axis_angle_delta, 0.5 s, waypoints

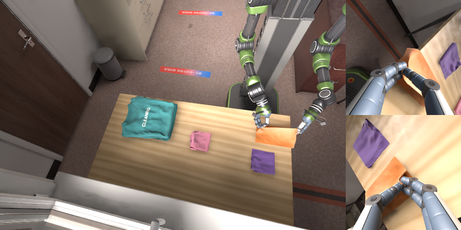R 510 -73 838, 45 10 -89, -58 -72 -38, 0, tips 0 -6 146, 12 3 147, -12 3 148. L 510 147 838, 45 -13 -88, 64 -64 42, 0, tips 0 5 146, 12 -2 147, -12 -4 148. Base. Camera 1071 -378 2022, -41 -19 -89, -20 97 -11

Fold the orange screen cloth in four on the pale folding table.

right position: -0.7 0.0 -1.1; rotation: 0.25 -0.96 -0.09 5.8; thumb: 0.0 1.4 -0.7; index: 0.0 -1.1 -0.5; middle: 0.0 -1.3 -0.6
left position: -0.6 0.1 -1.1; rotation: -0.33 -0.94 -0.04 6.3; thumb: 0.0 -1.5 -0.7; index: 0.0 1.1 -0.5; middle: 0.0 1.5 -0.7
base: 0.0 0.0 0.0
